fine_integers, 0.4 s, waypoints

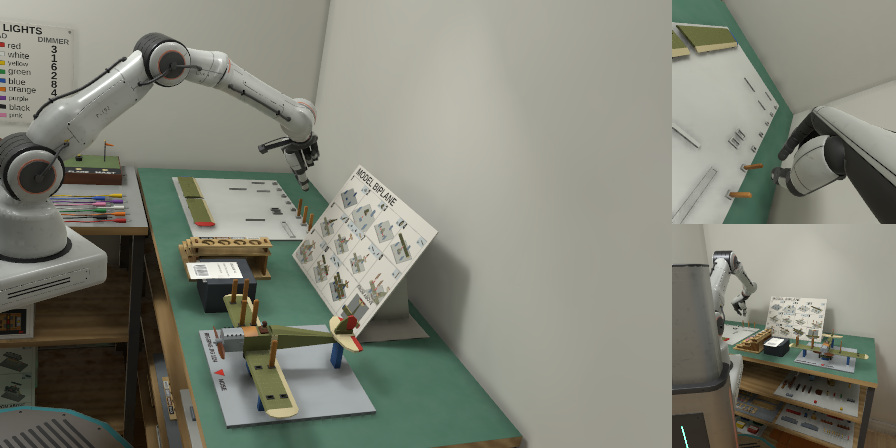R 866 -45 123, 40 -15 -90, 51 86 8, 4, tips 22 47 177, 22 85 178, 9 62 105, -14 57 94, -31 55 85. Base. Camera -599 -1291 793, 74 56 -38, 64 -75 16
86617,-4531,12324,7346,25985,-502,450,2159,4747,17687,2246,8490,17791,879,6164,10528,-1404,5681,9373,-3061,5512,8478,0,0,0

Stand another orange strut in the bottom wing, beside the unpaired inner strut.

86847,-4423,6347,7336,25969,-287,436,2164,4751,17689,2290,8416,17795,867,6166,10541,-1409,5675,9362,-3035,5512,8492,-2,3,5
